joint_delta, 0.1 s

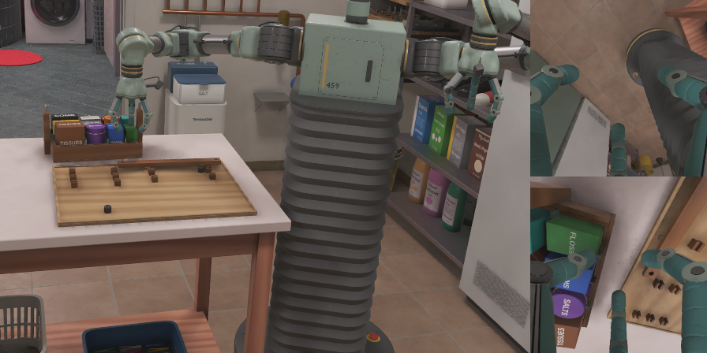R joints 108 127 -100 115 -141 122 112, 123 -613 992, 0 -1 -100, 97 26 0, 56, tips 0 -36 147, 31 18 146, -31 18 146. L joints 112 58 -79 119 -119 141 -58, 369 286 1214, 0 0 -100, 34 -94 0, 92, tips 0 53 146, 47 -27 147, -46 -27 147. Torso joints 433. Base. Camera 2038 -36 1648, -93 -8 -37, -12 99 8

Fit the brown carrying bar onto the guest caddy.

R542489437599489507570499t500500500i500500500m500500500 L499501501501500499501499t500499500i500500500m500500500 B500500500
